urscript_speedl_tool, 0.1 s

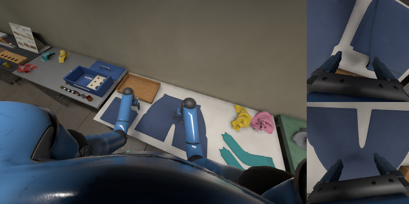R 209 739 308, 0 100 0, -98 0 17, 94. L -180 809 444, 0 100 0, -99 0 17, 94. Base. Head 10 58. Camera 915, 0 85 53, 100 0 0

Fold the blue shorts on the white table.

speedl(in_tool([0.000, 0.000, 0.000, 0.00, 0.00, 0.00]), a=5) # right
rq_move(0) # right
speedl(in_tool([0.000, 0.000, 0.000, 0.00, 0.00, 0.00]), a=5) # left
rq_move(0) # left
set_base([0.017, -0.010, 0.14])
set_head([0.00, 0.00])
